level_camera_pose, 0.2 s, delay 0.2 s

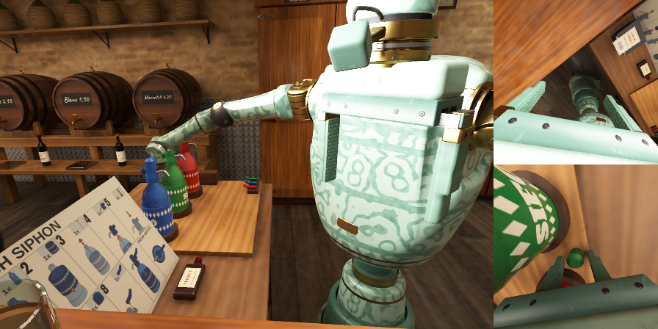R -325 492 1048, 12 99 -1, -99 12 9, 44. L 128 122 272, 0 100 0, -56 0 83, 110. Base. Camera 531, -1 33 95, 100 4 0
R419623512512599499401512509044 L532531318500600500444500583110 B500500500

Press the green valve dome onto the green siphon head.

R419623512512599499401512509000
